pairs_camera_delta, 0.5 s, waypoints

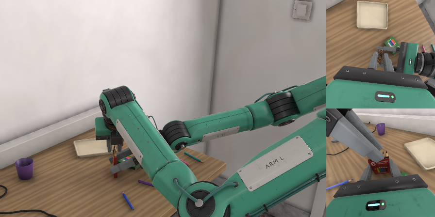R -149 169 1160, -91 42 -2, -19 -39 90, 49. L -144 115 1138, -13 63 76, 98 -4 20, 18. Camera 1448, 4 -92 -39

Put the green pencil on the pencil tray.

R: position x=+0 y=+0 z=+0 rotation rx=-0.1 ry=+0.0 rz=+0.0 grip=-4 | L: position x=+0 y=+7 z=+3 rotation rx=+0.0 ry=+0.1 rz=-0.1
